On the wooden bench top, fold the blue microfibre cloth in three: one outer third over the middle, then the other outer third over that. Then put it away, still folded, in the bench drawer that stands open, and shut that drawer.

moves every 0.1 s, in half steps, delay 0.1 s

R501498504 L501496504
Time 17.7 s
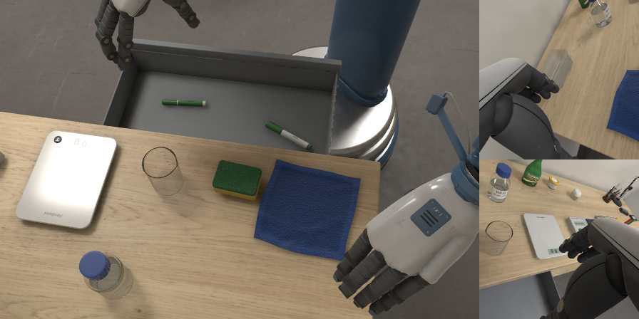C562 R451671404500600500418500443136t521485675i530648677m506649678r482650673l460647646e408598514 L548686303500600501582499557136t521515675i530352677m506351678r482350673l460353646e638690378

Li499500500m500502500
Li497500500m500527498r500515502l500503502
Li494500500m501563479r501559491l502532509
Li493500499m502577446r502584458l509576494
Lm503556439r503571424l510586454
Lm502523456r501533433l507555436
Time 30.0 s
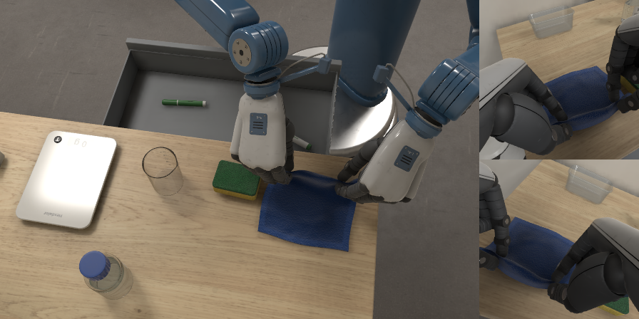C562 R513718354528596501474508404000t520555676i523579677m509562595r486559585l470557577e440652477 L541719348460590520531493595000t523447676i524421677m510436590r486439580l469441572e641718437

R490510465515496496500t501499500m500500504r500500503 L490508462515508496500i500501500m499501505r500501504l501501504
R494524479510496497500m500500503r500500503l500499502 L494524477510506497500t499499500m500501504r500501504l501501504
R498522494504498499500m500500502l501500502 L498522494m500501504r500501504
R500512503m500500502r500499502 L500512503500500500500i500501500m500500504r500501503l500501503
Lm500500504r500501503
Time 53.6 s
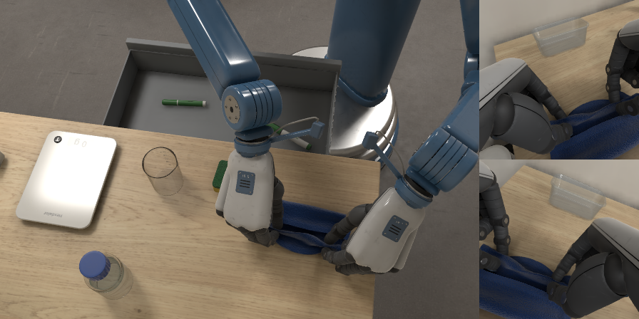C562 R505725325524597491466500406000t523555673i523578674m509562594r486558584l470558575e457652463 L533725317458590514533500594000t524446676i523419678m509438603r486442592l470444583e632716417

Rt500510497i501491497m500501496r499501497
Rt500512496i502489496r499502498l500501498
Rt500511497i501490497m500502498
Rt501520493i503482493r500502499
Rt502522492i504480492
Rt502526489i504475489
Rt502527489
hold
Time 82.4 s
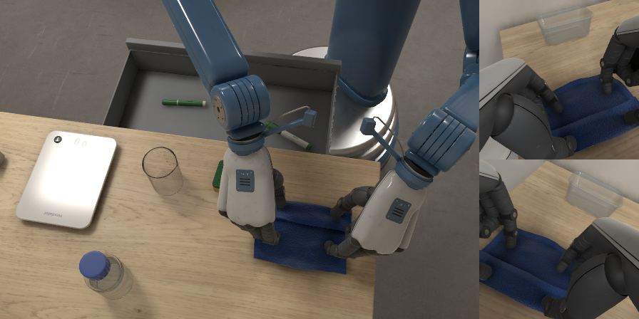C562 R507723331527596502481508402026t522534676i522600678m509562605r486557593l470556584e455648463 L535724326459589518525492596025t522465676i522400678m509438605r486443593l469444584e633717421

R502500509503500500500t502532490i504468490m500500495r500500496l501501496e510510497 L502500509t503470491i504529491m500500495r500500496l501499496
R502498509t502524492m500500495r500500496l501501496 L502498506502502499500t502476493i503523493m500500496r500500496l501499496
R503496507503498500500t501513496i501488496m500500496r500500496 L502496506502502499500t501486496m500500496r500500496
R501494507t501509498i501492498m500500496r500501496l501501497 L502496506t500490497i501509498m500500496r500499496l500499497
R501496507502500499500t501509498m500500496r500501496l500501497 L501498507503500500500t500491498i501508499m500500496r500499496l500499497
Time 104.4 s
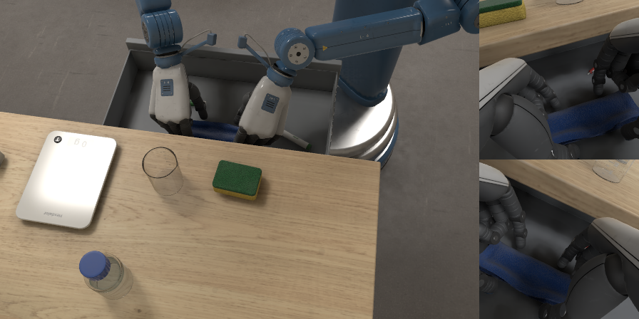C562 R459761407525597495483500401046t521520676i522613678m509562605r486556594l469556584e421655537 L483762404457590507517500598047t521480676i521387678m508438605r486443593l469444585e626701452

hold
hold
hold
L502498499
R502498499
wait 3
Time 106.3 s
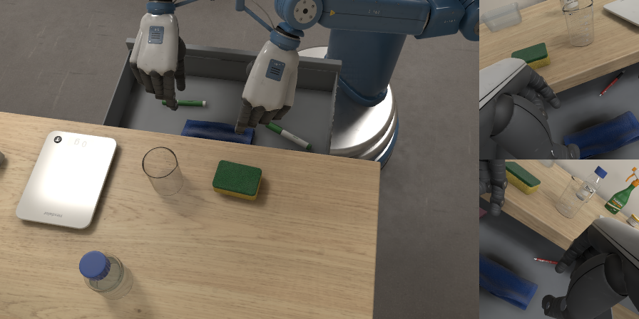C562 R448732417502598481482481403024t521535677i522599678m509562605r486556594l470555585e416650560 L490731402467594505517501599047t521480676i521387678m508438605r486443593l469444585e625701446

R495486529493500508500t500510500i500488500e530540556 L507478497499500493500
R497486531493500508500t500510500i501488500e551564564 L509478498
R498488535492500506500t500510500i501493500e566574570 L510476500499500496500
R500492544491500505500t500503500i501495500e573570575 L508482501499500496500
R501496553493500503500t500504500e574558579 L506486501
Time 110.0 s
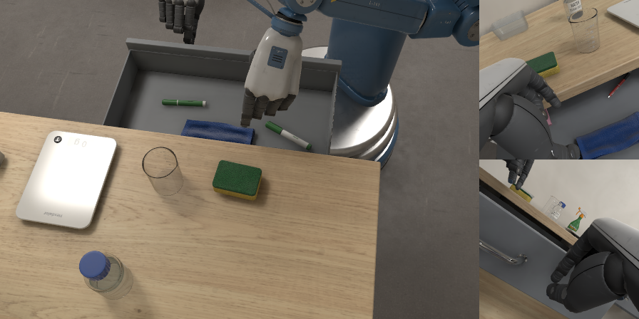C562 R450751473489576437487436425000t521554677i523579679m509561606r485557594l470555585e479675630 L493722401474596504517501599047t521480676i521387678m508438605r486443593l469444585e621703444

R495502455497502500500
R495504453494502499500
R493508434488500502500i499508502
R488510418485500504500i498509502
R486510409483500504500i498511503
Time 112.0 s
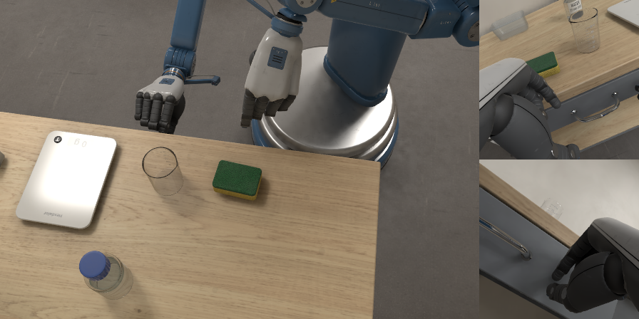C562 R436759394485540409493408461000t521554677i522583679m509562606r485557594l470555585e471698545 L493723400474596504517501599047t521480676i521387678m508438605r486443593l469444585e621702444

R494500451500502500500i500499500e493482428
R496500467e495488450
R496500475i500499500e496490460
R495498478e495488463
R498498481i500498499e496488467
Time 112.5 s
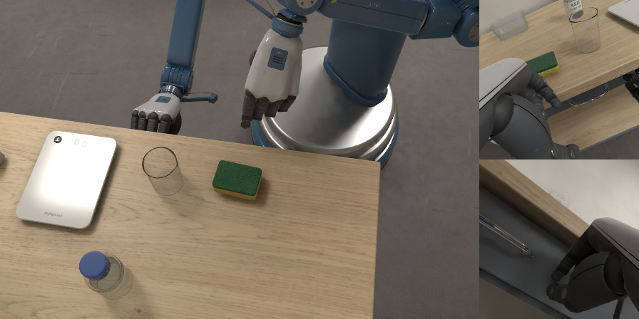C562 R434759382484539409493408462000t521554677i522582679m509562606r485557594l470555585e470694528 L493723400474596504517500599047t521480676i521387678m508438605r486443593l469444585e621702444

R499498483e498490468
R499500486
Ri499507502
Ri499508502
R500500490i498510503 L500498500
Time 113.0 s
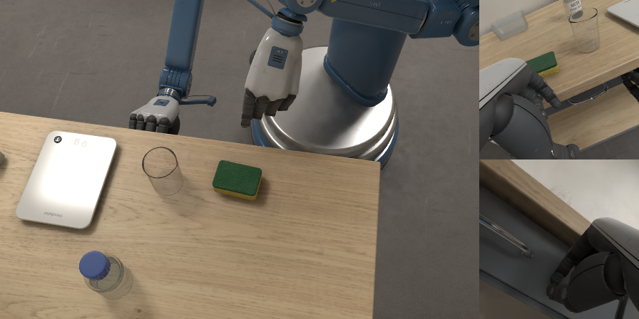C562 R433759380484539409493408462000t521554677i524574676m509562606r485557594l470555585e469692525 L493723401474596504517501599047t521480676i521387678m508438605r486443593l469444585e621702444

R501500492t500498500i498513503
R502500499t500494500i497518503
R503498507t500491500i497524503e506508513
R507494528503500500500t500489500i496528502e508516548
R510488551503500500500t500489500i496530501e509522578
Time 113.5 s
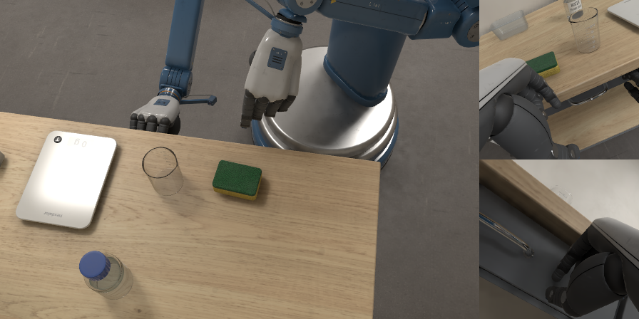C562 R434760381484540410493408461005t521547677i522584677m509562606r485557594l470555585e469693527 L493723400474596504517500599047t521480676i521387678m508438605r486443593l469444585e621703444

R513486574503500500500t500489500i498526499e509522601 L503496503
R517490591504500499500t500489500i501505500e512520614 L503498503
R517490597504500499500t500489500e512514614
R516490593504500499500t500489500i501497500e512508604
R513492580t500489500i500503500e508502586
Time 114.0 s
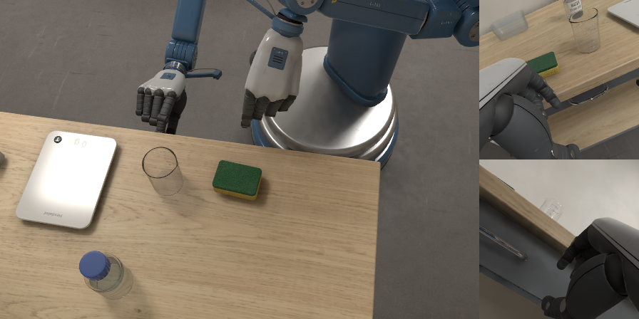C562 R437757401484545412492411456034t521530677i521608678m509562606r485557594l470555585e472699554 L493723400474596504517500598047t521480676i521387678m508438605r486443593l469444585e621702444

R511494565502500499500i500504500e507498566
R508496545e504498543 L501498502
R507498528e502498524
R503498513500498500500e499498508
Re498498501
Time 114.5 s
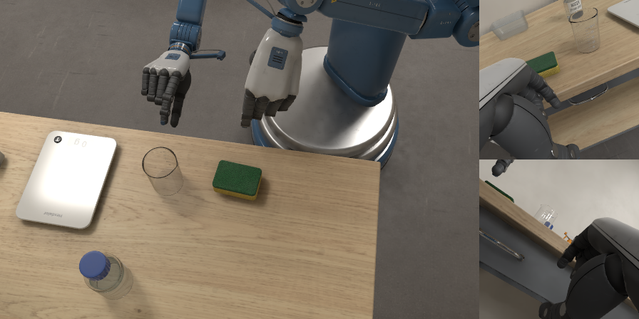C562 R440757414484547413492412454044t521521677i521612678m509562606r485557594l470555585e474699571 L493723400474596504517500599047t521480676i521387678m508438605r486443593l469444585e621703444

R501498502
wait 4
R503498503
hold
hold
hold
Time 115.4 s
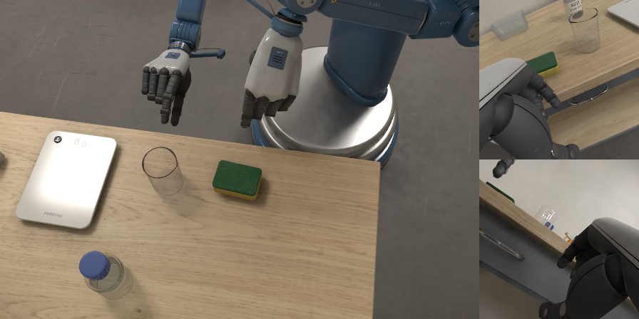C562 R440757414485547413492412454044t521521677i521612678m509562606r485557594l470555585e474699572 L493723400474596504517500599047t521480676i521387678m508438605r486443593l469444585e621702444

hold
hold
hold
hold
hold
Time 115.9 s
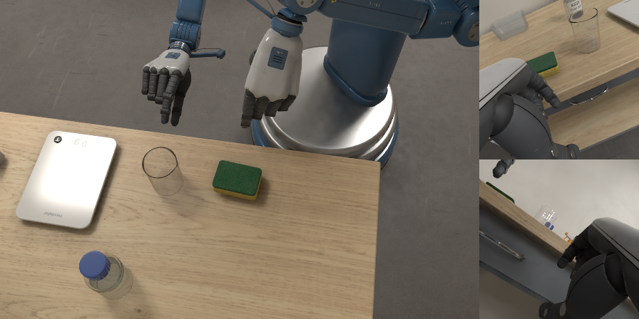C562 R440757414485547413492412454044t521521677i521612678m509562606r485557594l470555585e474699572 L493723400474596504517500599047t521480676i521387678m508438605r486443593l469444585e621702444

hold
hold
hold
hold
hold
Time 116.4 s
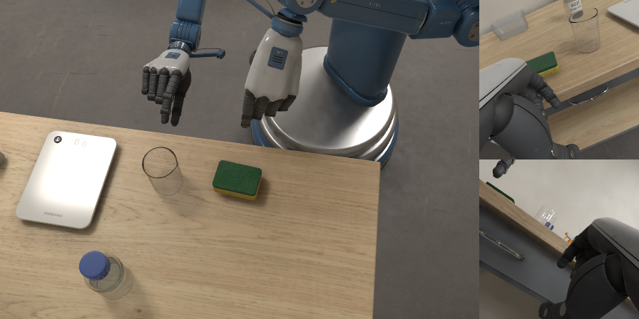C562 R440757414485547413492412454044t521521677i521612678m509562606r485557594l470555585e474699572 L493723400474596504517500599047t521480676i521387678m508438605r486443593l469444585e621702444

done
